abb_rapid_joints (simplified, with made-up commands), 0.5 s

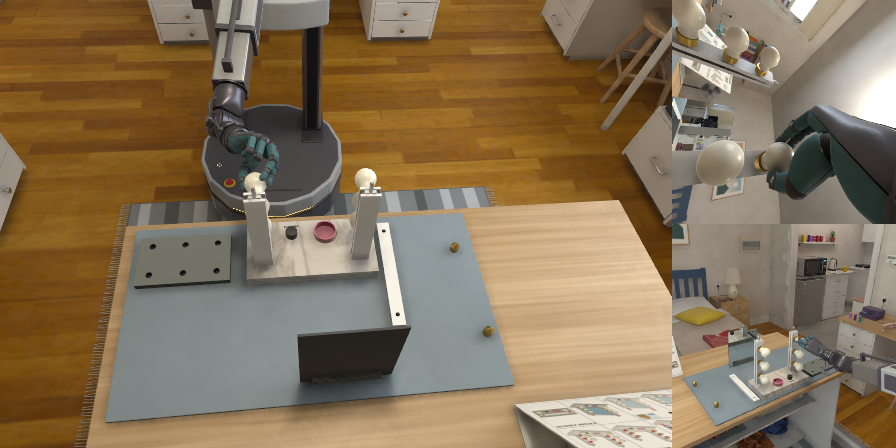R joints 4 74 123 -44 48 -15, 816 50 241, 100 -5 0, 4 82 57, 36, tips 14 17 122, 23 68 123, 6 69 123, -8 29 69, -17 30 59. Torso joints 638. Base. Camera 1414 148 973, -56 6 -83, 4 100 5
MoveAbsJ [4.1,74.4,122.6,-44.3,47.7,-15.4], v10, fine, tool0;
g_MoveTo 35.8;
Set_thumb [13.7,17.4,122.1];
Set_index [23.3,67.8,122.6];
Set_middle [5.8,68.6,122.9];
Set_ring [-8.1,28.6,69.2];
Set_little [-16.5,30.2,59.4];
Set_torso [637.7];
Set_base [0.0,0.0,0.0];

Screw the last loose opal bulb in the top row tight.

MoveAbsJ [-4.2,70.2,134.1,9.0,52.2,-2.6], v500, fine, tool0;
g_MoveTo 20.8;
Set_thumb [18.7,51.3,110.0];
Set_index [21.4,52.2,118.6];
Set_middle [5.3,51.8,116.7];
Set_ring [-8.0,28.8,63.3];
Set_little [-16.5,31.2,57.4];
Set_base [0.0,-0.1,0.0];
